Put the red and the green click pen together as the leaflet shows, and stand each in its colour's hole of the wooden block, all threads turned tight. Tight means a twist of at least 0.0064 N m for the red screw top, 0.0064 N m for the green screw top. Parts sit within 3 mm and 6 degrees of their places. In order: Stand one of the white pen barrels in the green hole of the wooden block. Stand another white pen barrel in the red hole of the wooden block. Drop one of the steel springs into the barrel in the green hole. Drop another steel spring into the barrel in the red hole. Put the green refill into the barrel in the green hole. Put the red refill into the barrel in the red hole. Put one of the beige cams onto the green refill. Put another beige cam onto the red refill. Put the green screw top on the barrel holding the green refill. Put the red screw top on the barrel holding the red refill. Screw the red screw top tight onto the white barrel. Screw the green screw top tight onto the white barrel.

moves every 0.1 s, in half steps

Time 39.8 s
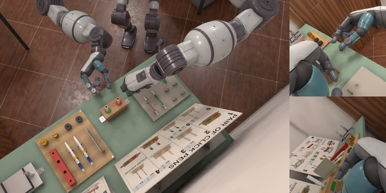C570 R458745348555505416416500445017t521532654i523584655m509554593e373781482 L495746346499600498595501532005t524460633i527424636m509446592e612706415

L506522505
L501508502501500498500
hold
hold
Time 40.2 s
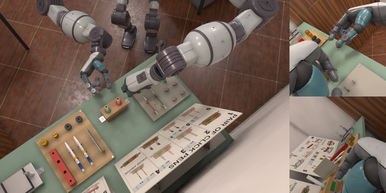C570 R458745348554505416416500445017t521532654i523584655m509554593e374781482 L495748346500600499595500532005t524460633i527424636m509446592e613707416

L499512504
L497526511502500501500
L497532511
L497528505
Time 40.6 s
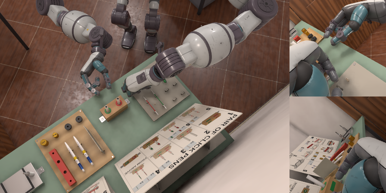C570 R458746348554505416416500445017t521532654i523584655m509554593e374781482 L495753348500600500595500532005t524460633i527424636m509446592e613710416

L498516501
L500506500
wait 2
Lt500496500i500504500
Lt500495500i500505500
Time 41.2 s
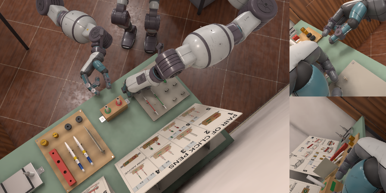C570 R458745348554505416416500445017t521532654i523584655m509554593e374781482 L495754348500600500595500532004t524459633i527424636m509446592e613711417

Lt500495500i500505500
Lt500496500i501505500
Lt500497500i501505500
Lt500497500i501505500
